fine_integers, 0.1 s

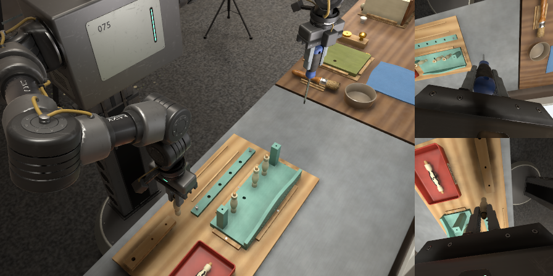R 435 -141 144, 0 0 -100, -99 -12 1, 15. L 473 350 322, 0 1 -100, 30 95 1, 32. Base. Camera 860 -433 925, -49 47 -74, 71 71 -2
43475,-14099,14431,23492,-20765,-17,1468,47259,34953,32173,-4830,-31037,-103,3157,0,0,0

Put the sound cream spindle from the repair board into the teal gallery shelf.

43732,-8554,14426,23531,-20787,-18,35,47267,34987,32164,-4831,-31037,-91,0,-2,-1,1
